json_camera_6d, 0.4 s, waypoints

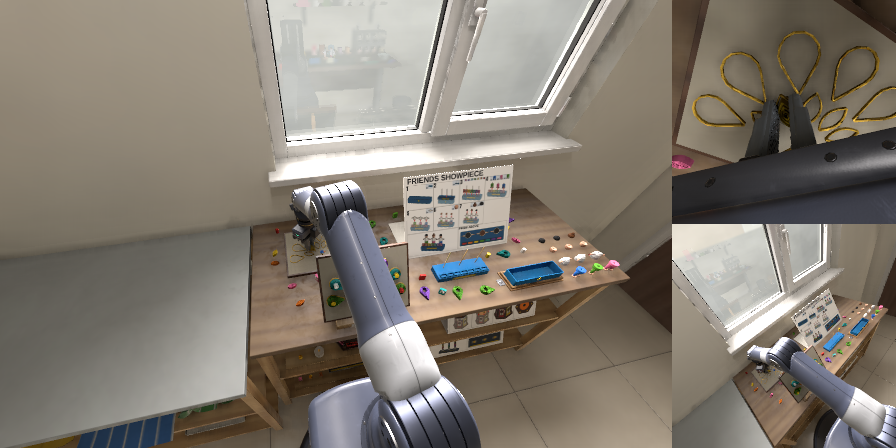R -99 78 984, 0 70 71, 56 -59 58, 13. Base. Camera 785, 0 -71 -71
{"arm": {"position": [-0.099, 0.078, 0.984], "rotation": [-0.827, -0.398, 0.396, 0.562, -0.589, 0.581], "gripper": 0.013}, "base": [0.000, 0.000, 0.000]}

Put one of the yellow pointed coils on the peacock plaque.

{"arm": {"position": [-0.099, 0.079, 0.985], "rotation": [-0.827, -0.398, 0.397, 0.562, -0.589, 0.581], "gripper": 0.028}, "base": [0.000, 0.000, 0.000]}
